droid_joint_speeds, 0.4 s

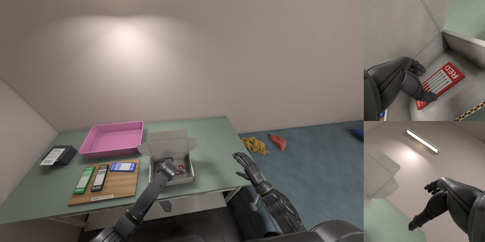R joints -40 23 18 112 -26 30 53, 375 -315 207, 81 25 -53, 50 16 85, 81, tips 13 -10 103, 18 89 104, 3 90 105, -11 90 102, -24 88 86. L joints 13 2 -42 84 -15 -64 45, 482 -2 53, 0 0 -100, -100 3 0, 58, tips 13 -3 105, 18 -74 105, 3 -73 105, -11 -73 102, -23 -70 92. Torso joints 901. Base. Head -9 43. Camera 134 -14 757, 72 -11 -68, -15 -99 0

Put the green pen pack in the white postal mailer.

[0.00, 0.00, 0.00, 0.01, 0.00, -0.01, 0.00, 0.00, 0.000, 0.000, 0.000, 0.000, 0.000, 0.000, 0.000, 0.000, 0.000, 0.000, 0.000, 0.000, 0.000, 0.000, 0.000, -0.08, 0.14, 0.20, 0.61, -0.01, -0.57, 0.05, 0.14, 0.000, 0.003, 0.000, 0.000, -0.007, 0.000, 0.000, -0.007, 0.000, 0.000, -0.008, 0.000, 0.000, -0.018, -0.005, -0.002, 0.000, 0.000, 0.000, 0.00, 0.00]
